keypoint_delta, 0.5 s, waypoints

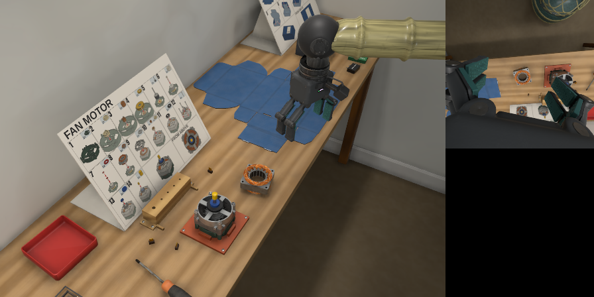R 196 662 804, 0 100 0, -79 0 -61, 112. Camera 921, 0 68 74, 100 0 0

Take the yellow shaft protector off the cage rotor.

R358501439481499520521500479
